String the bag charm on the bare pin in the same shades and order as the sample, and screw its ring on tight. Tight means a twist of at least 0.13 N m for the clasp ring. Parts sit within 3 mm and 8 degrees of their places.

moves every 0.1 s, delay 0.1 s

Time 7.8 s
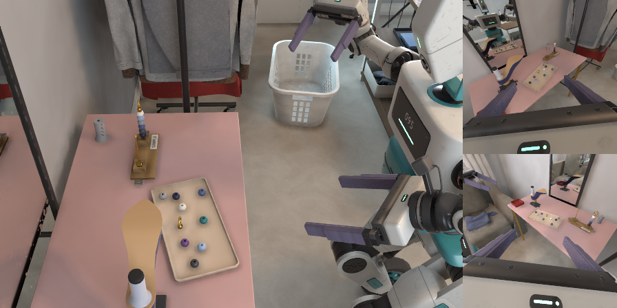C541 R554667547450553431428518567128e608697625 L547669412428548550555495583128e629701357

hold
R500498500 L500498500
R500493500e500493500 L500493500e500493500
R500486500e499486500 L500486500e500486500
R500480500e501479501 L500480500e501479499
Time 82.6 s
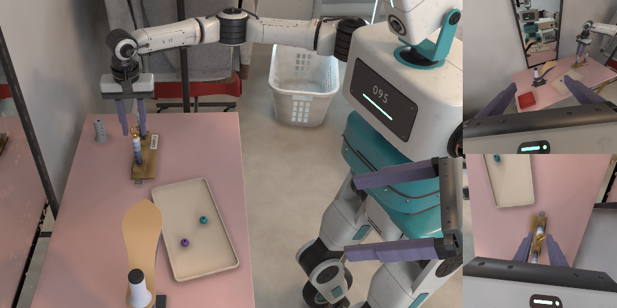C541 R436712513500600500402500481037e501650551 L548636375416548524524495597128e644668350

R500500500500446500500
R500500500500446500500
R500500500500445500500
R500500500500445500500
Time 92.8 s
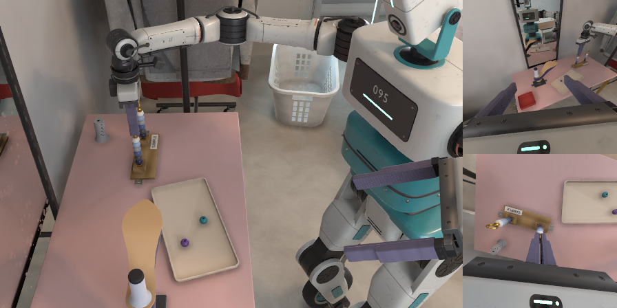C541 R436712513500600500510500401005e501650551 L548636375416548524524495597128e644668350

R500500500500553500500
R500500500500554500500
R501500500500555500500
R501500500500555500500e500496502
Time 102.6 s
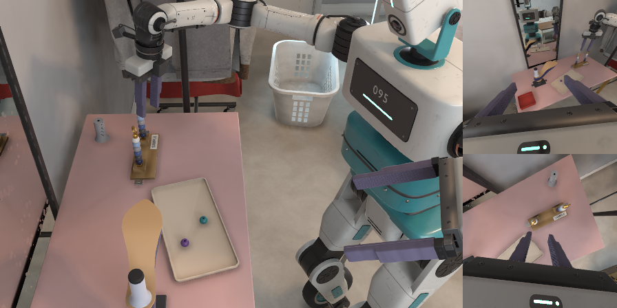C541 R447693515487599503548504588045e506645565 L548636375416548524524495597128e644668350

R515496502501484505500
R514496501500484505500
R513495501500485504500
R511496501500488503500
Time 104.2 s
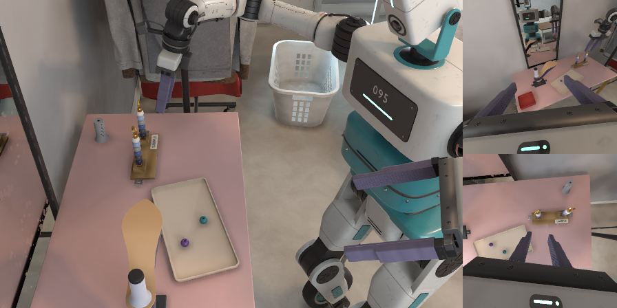C541 R456691516476597496514507599045e513646578 L548636375416548524524495597128e644668350

hold
hold
hold
hold
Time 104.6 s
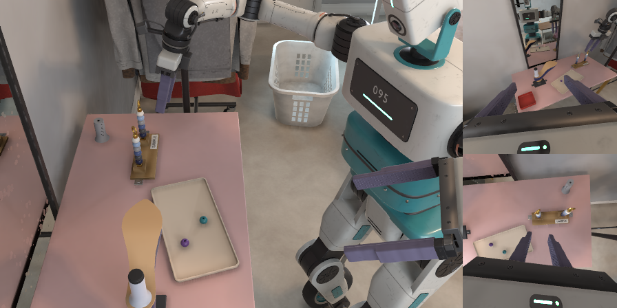C541 R456691516476597496514507599045e513646578 L548636375416548524524495597128e644668350

done
